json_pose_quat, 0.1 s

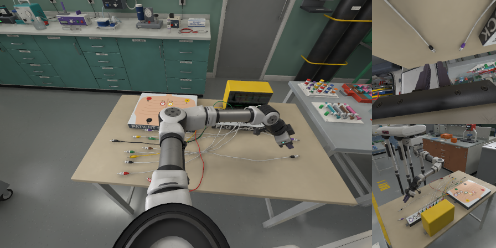R 529 -557 914, -25 -66 -71, 94 -35 -1, 17. Base. Camera 247 -17 1475, 66 -15 -74, -22 -98 0
{"arm": {"position": [0.529, -0.557, 0.914], "rotation": [0.213, 0.759, 0.530, -0.314], "gripper": 0.017}, "base": [0.000, 0.000, 0.000]}

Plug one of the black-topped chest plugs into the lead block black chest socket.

{"arm": {"position": [0.518, -0.553, 0.881], "rotation": [0.280, 0.691, 0.564, -0.356]}}
